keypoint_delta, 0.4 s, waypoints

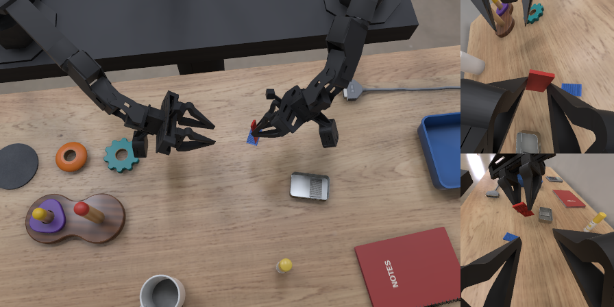R -65 746 310, 87 46 -14, 6 -39 -92, 44. L 43 769 327, -67 71 -21, 34 54 77, 27. Camera 894, -2 94 34, 100 3 0

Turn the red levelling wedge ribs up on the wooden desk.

R518505499499500501503497503 L490500506456453486488472492
